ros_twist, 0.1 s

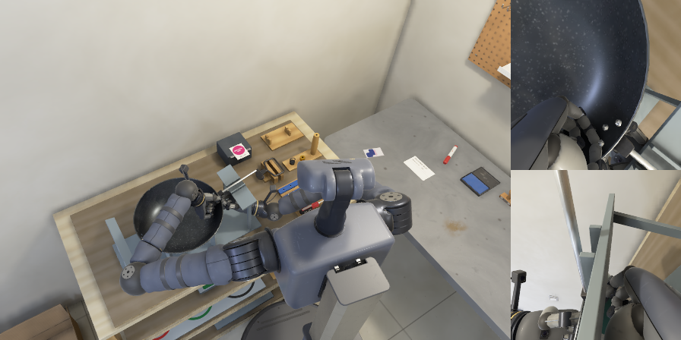R 448 200 178, -21 89 41, 94 29 -16, 0, tips 18 36 106, 19 55 108, 6 44 68, -10 41 60, -21 40 55. L 442 199 178, 7 -86 -51, -14 -51 85, 0, tips 17 -37 104, 19 -51 106, 7 -43 67, -10 -41 60, -21 -40 55. Base. Camera -417 386 1478, 58 -22 -78, -33 -94 2

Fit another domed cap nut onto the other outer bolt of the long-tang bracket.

right_twist: {linear: {x: 0.000, y: 0.000, z: 0.000}, angular: {x: 0.00, y: 0.00, z: 0.00}}
right_gripper: {position: 0.000}
right_thumb: {thumb_x: 0.000, thumb_y: 0.000, thumb_z: 0.000}
right_index: {index_x: 0.000, index_y: 0.000, index_z: 0.000}
right_middle: {middle_x: 0.000, middle_y: 0.000, middle_z: 0.000}
right_ring: {ring_x: 0.000, ring_y: 0.000, ring_z: 0.000}
right_little: {little_x: 0.000, little_y: 0.000, little_z: 0.000}
left_twist: {linear: {x: 0.004, y: -0.006, z: -0.006}, angular: {x: 0.08, y: -1.29, z: -0.69}}
left_gripper: {position: 0.001}
left_thumb: {thumb_x: 0.000, thumb_y: 0.000, thumb_z: 0.000}
left_index: {index_x: 0.000, index_y: 0.000, index_z: 0.000}
left_middle: {middle_x: 0.000, middle_y: 0.000, middle_z: 0.000}
left_ring: {ring_x: 0.000, ring_y: 0.000, ring_z: 0.000}
left_little: {little_x: 0.000, little_y: 0.000, little_z: 0.000}
cmd_vel: {linear: {x: 0.000, y: 0.000}, angular: {z: 0.00}}
